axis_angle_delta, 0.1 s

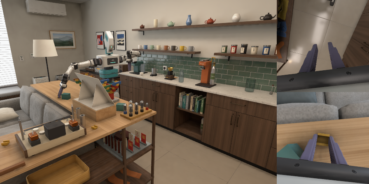R 162 -868 21, -12 -39 -91, -95 30 0, 33. L 370 130 239, 0 0 -100, -36 93 0, 32. Base. Camera 2192 -1718 661, -64 72 -28, 75 66 0

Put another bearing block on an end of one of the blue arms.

right position: 0.0 0.0 0.4; rotation: 0.14 -0.39 0.91 0.1; gripper: 2.1
